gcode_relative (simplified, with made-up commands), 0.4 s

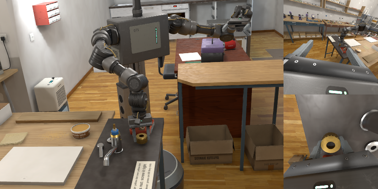R 618 -340 33, 1 0 -100, -37 -93 0, 55. L 535 344 449, 44 -88 -17, -90 -44 -4, 110. Base. Camera 1802 -944 800, -82 43 -37, 49 87 -8

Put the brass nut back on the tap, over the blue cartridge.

T1 G91 G1 X-3.3 Y-20.5 Z78.2 A0.2 B0.3 C8.8 S45.0
